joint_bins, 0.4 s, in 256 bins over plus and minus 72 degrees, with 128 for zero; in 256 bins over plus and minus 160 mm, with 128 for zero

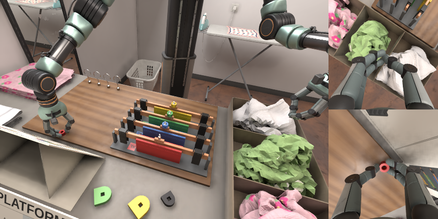R joints 9 41 40 48 -61 34, 344 -624 849, 1 0 -100, 35 -94 1, 12, tips 0 -15 145, 12 14 147, -12 15 146. L joints 33 5 67 30 -100 2, 587 180 1046, 1 -42 -91, -100 0 -1, 0, tips 0 6 144, 12 -3 146, -12 -3 146. Torso joints 937. Base. Camera 898 -358 1397, -74 21 -64, 22 97 6

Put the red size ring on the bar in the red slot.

127 129 130 129 127 129 0 128 128 128 128 128 128 128 128 128 128 128 128 128 128 128 0 128 128 128 128 128 128 128 128 128 128 128 128 128
